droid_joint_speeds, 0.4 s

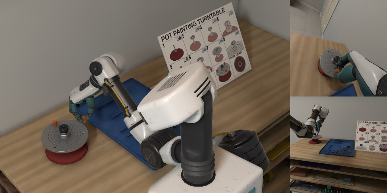R joints 59 4 75 32 -101 -40, 653 -179 885, -1 0 -100, 64 77 -1, 5, tips 16 35 124, 23 55 125, 6 55 125, -10 43 56, -22 42 51. Torso joints 245. Base. Camera -356 542 1930, 56 -56 -62, -71 -71 0

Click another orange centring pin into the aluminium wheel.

[0.01, -0.01, -0.03, -0.02, 0.02, -0.01, 1.00, -0.004, 0.000, 0.000, 0.000, 0.000, 0.000, 0.000, 0.000, 0.000, 0.000, 0.000, 0.000, 0.000, 0.000, 0.000, 0.000, 0.000, 0.000, 0.000]
